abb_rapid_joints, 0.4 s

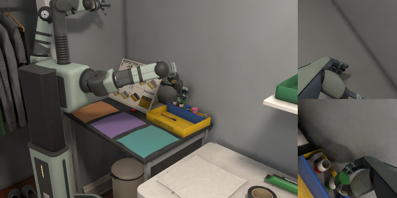R joints 119 59 48 89 45 11 -54, 582 -411 101, 2 -6 -100, 99 -16 2, 26, tips 13 20 104, 20 59 105, 5 59 105, -8 36 48. L joints 169 2 52 78 76 8 9, 546 137 630, 79 18 -58, -44 -49 -75, 80, tips 12 7 104, 18 -85 106, 3 -86 105, -11 -86 102. Torso joints 733. Base. Camera -872 -1075 757, 79 49 -38, 53 -85 0
T_ROB_R: MoveAbsJ [118.8,58.7,48.2,88.7,44.6,10.9,-53.9], vmax, fine, tool0;
T_ROB_R: g_MoveTo 26.3;
T_ROB_R: Set_thumb [12.6,20.3,104.3];
T_ROB_R: Set_index [19.7,59.4,105.4];
T_ROB_R: Set_middle [4.7,59.0,104.7];
T_ROB_R: Set_ring [-8.3,35.6,47.7];
T_ROB_L: MoveAbsJ [168.7,2.1,51.5,77.6,76.0,7.7,9.1], vmax, fine, tool0;
T_ROB_L: g_MoveTo 79.7;
T_ROB_L: Set_thumb [12.4,6.8,104.0];
T_ROB_L: Set_index [17.8,-85.2,105.6];
T_ROB_L: Set_middle [3.2,-85.9,105.0];
T_ROB_L: Set_ring [-10.8,-86.4,101.9];
Set_torso [733.3];
Set_base [0.0,0.0,0.0];

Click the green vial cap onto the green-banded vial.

T_ROB_R: MoveAbsJ [118.7,59.3,48.2,89.0,44.1,10.7,-53.9], vmax, fine, tool0;
T_ROB_R: g_MoveTo 10.6;
T_ROB_R: Set_thumb [13.6,46.3,94.3];
T_ROB_R: Set_index [18.7,45.4,101.4];
T_ROB_R: Set_middle [4.7,47.0,100.7];
T_ROB_R: Set_ring [-8.3,36.6,46.6];
T_ROB_L: g_MoveTo 79.6;
T_ROB_L: Set_thumb [12.4,6.6,104.0];
T_ROB_L: Set_index [17.8,-85.3,104.8];
T_ROB_L: Set_middle [3.3,-86.1,104.9];
T_ROB_L: Set_ring [-10.9,-86.5,101.9];
Set_base [0.0,0.1,0.0];
